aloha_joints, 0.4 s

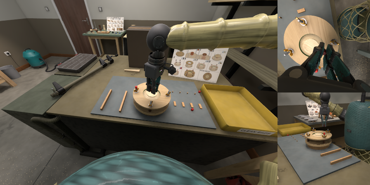R joints 125 35 82 125 -60 -84 28, 501 -10 200, 1 0 -100, -85 52 -1, 9. Torso joints 464. Camera 131 11 517, 72 10 -69, 13 -99 0
[2.183, 0.605, 1.422, 2.187, -1.054, -1.461, 0.496, 0.08, 0.464]

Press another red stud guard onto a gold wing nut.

[2.180, 0.568, 1.432, 2.229, -1.047, -1.417, 0.576, 0.06, 0.465]
